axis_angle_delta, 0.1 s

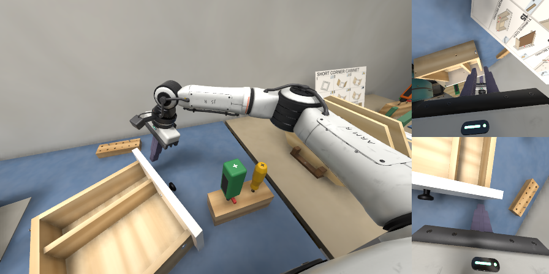R 538 52 89, 11 36 -93, 87 42 26, 0. L 361 422 177, 45 -72 -53, 89 43 18, 22. Base. Camera 151 -26 471, 73 -23 -64, -30 -95 0

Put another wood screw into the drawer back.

right position: 0.0 0.0 0.0; gripper: 0.0
left position: 0.5 -0.2 0.0; rotation: 0.85 -0.27 -0.45 2.2
base: 0.0 0.0 0.0
